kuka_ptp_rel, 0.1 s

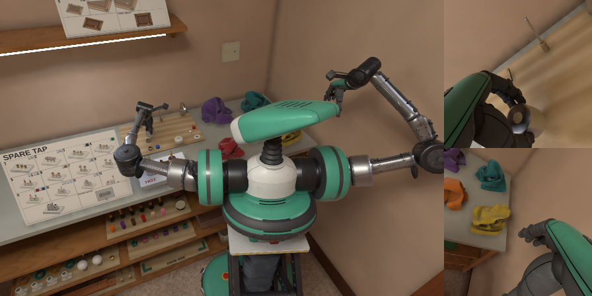R joints 47 117 21 122 124 -92 37, 301 -282 387, 0 0 -100, 100 0 0, 96, tips 15 -12 123, 21 106 124, 4 106 125, -13 107 122, -28 104 102. L joints 100 77 -87 82 70 -61 33, 584 529 89, 0 1 -100, -92 -39 -1, 39, tips 15 -17 124, 24 -71 126, 6 -72 125, -10 -41 57, -22 -41 52. Torso joints 210. Base. Camera -545 193 920, 75 -4 -66, -5 -100 0

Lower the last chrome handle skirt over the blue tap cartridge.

L: PTP_REL {A1 0.36, A2 3.20, A3 0.95, A4 5.13, A5 0.71, A6 -1.01, A7 -0.66}
L: GRIP(24.0)
L: SET_ring({ring_x 0.4, ring_y -2.0, ring_z -0.5})
